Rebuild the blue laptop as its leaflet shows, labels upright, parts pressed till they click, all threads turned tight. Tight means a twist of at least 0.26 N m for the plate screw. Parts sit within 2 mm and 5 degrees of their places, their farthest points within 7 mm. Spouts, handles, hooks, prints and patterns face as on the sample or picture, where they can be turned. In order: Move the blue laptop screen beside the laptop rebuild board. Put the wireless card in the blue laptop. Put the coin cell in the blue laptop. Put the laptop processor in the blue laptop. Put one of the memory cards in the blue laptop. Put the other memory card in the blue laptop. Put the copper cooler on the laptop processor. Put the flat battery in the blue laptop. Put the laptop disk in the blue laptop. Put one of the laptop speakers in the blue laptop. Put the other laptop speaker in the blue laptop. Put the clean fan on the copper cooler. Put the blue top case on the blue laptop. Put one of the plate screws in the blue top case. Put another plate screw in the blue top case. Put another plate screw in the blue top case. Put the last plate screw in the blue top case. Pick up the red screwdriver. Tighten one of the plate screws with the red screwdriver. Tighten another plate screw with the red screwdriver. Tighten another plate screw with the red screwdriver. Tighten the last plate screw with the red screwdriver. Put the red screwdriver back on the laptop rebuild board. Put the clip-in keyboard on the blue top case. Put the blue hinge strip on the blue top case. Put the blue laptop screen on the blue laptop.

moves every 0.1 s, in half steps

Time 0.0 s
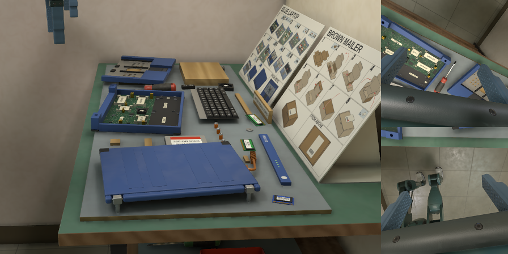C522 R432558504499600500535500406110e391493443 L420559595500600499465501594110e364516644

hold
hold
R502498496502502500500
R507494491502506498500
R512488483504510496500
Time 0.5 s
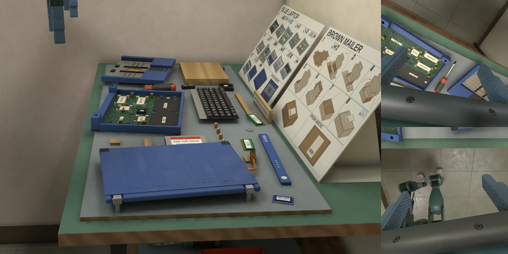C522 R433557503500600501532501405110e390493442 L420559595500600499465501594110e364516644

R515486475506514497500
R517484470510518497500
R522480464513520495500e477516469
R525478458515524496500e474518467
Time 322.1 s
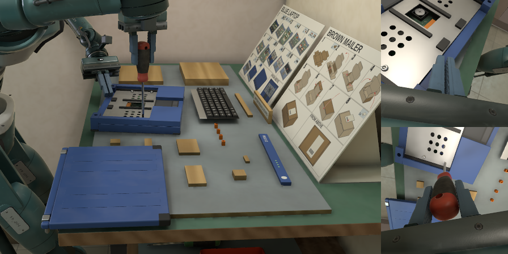C522 R472582551499600501590501543033e480529476 L444618597535556425409502459003e382555690

R500492500500514500500
R500490502500452500500
R500494502500406500500
R500498500500386500500
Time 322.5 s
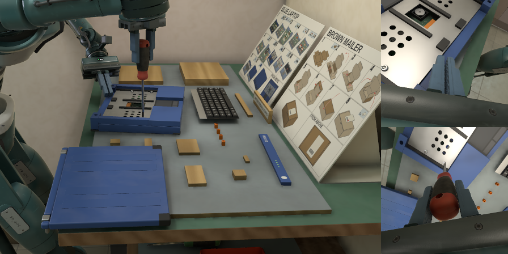C522 R472581552499600501564500577033e480530476 L444618597535556425409502459003e382555690

R500500500500382500500
R500500498500382500500
R502500500500382500500e502508500
R502500500500380500500
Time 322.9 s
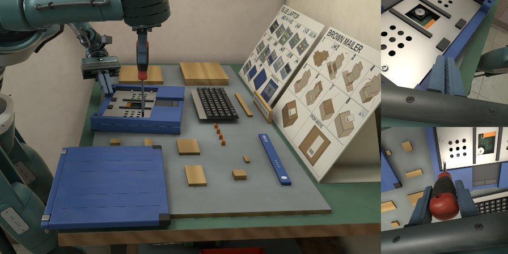C522 R472581551498600500482500598033e481533477 L444618597535556425409502459003e382555690

R502500500500380500500
R500500498500382500500
R500500498502382500500
R502500500502382500500
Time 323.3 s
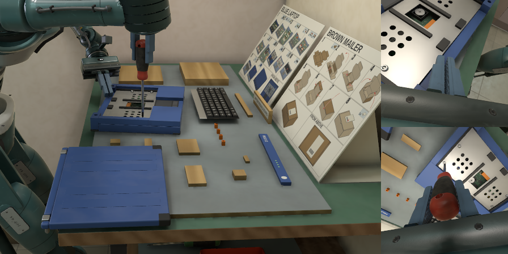C522 R472581551499600500413499550033e481536477 L444618597535556425409502459003e382555690

R502500500500382500500e502508504
R502500500500380500500
R502500500500382500500
R502500502500382500500
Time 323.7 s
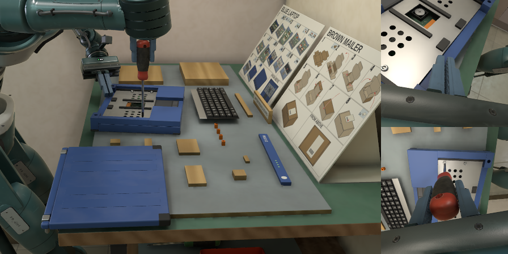C522 R473581551499600499406499466033e482538478 L444618597535556425409502459003e382555690

R502500502500380500500e502504504
R502500502500380500500
R500500500500382500500
R500500500500382500500
